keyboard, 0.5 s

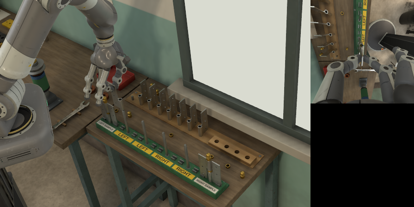R -311 1119 1410, -6 99 -8, -68 -10 -73, 0, tips 0 -12 175, 30 94 177, 0 8 177, -30 95 176. Camera 1365, -9 65 75, 99 14 0

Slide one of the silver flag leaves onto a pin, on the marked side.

> f10
